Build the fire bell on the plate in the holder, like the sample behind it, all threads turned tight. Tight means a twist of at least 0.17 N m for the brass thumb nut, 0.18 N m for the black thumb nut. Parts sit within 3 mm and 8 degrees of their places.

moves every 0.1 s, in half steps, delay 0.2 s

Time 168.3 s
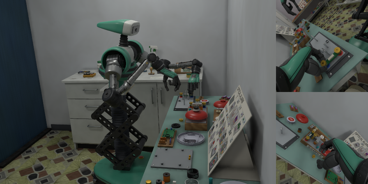C516 R544616653499600500599501484029t515525624i524569625m507570626r490540566l478539559e457622649 L591653749500600500556500583017t516470624i524436626m506438625r490459561l479460555e551614826

L499500502500412500500t500502500i500498500m500498500r500500501l500500501
L498500503500382500500t500502500i500497500m500497500
L499498502500376500500t500499500i500503500m500501501r500500504l500500503
L498498499498376499500i500505500m500499501
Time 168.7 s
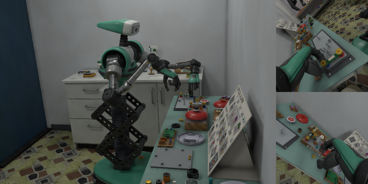C516 R544616653499600500599501484029t515525624i524569625m507570626r490540566l478539559e457622650 L591653749499600501524499597022t515472624i524434625m506436625r490459563l479461556e548617831

L497498498498382499500t500499500m500499500
L498498499498416499500t500496499i499501499m500501499r499500500
Lt501491497i499502498m500504498r500500497l500500498
L500500500501526498500t501487496i499504498m500506498
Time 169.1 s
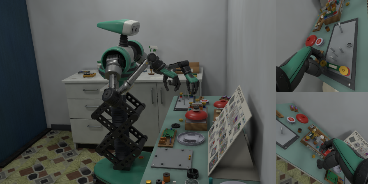C516 R544616653499600500599501484029t515525624i524569625m507570626r490540566l478539559e457622649 L591653749499600501445499583021t515471625i524437626m506434625r490459566l479461559e541621843

L502500501501580498500t500492498i499503499m500504499r500500497l501500497
L503498499500610500500r500500497
L503498499499622502500t499492498i499504499r500500497l501499498
L503498499499626502500t499491498i499505499m500504499r500500497l501499498
